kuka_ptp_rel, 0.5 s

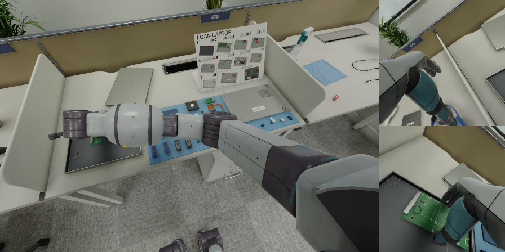R joints 71 2 -75 91 11 -94 78, 643 245 804, -1 0 -100, 100 -6 -1, 80, tips 21 9 153, 30 110 155, 6 109 155. L joints 35 51 18 107 53 -89 2, 642 580 1023, 0 0 -100, -100 0 0, 119, tips 21 13 152, 30 -130 154, 6 -130 154. Torso joints 480. Base. Head -17 58. Camera 182 -20 1428, 51 -15 -85, -29 -96 0

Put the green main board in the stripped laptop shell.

R: PTP_REL {A1 0.83, A2 -1.04, A3 0.11, A4 -2.74, A5 0.65, A6 -0.15, A7 -1.58}
R: GRIP(79.6)
R: SET_thumb({thumb_x -0.5, thumb_y -6.3, thumb_z 0.0})
R: SET_index({index_x 0.0, index_y 0.4, index_z 0.0})
